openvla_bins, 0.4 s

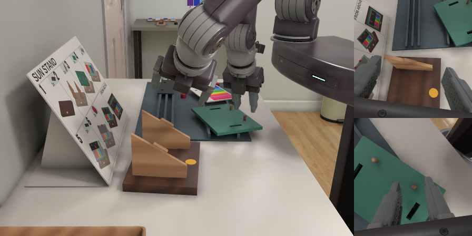R 189 -36 1053, 19 70 69, 88 18 -43, 36. L 6 -61 821, -16 36 92, 94 33 4, 94. Base. Camera 443, 1 -92 -38

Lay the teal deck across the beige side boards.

129 145 138 128 128 128 97 128 128 128 128 128 128 255 128 128 128
